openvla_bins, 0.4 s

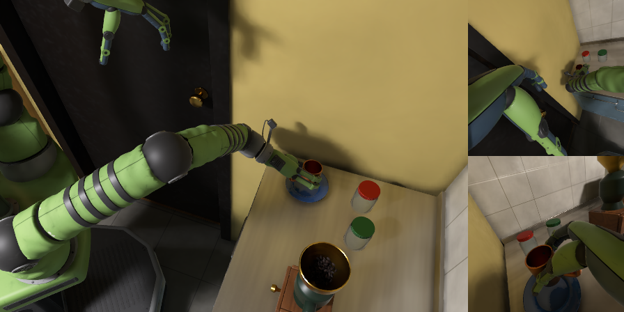R 235 49 1164, 74 23 63, 40 61 -68, 63, tips 14 1 146, 23 79 144, 6 79 144. L -217 -228 819, 0 60 80, -90 34 -26, 118, tips 15 27 141, 23 -110 144, 6 -110 144. Camera 1049, 0 -60 -80

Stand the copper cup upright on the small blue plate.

128 132 136 136 129 126 104 128 128 128 128 128 128 128 128 128 128 128 128 128 128 128 255 128 128 128 128 128 128 128 128 128
